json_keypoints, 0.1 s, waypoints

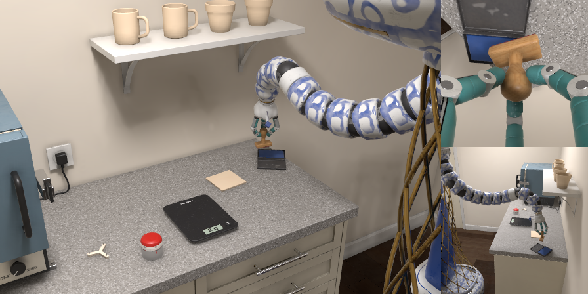R 888 -191 141, 28 -17 -95, 84 52 15, 25, tips 0 -19 146, 19 10 147, -18 10 146. Camera -514 823 933, 77 -45 -45, -51 -86 0
{"arm": {"points": [854.4, -170.7, 254.5, 869.0, -202.2, 137.4, 906.5, -178.9, 144.4], "thumb": [0.0, -18.9, 146.4], "index": [18.9, 10.5, 146.6], "middle": [-17.7, 10.4, 146.2]}}

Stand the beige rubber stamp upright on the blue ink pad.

{"arm": {"points": [872.7, -199.7, 248.8, 889.9, -229.6, 132.8, 917.4, -217.0, 137.7], "thumb": [0.0, -8.7, 141.7], "index": [5.5, 2.4, 139.8], "middle": [-4.5, 2.5, 139.8]}}
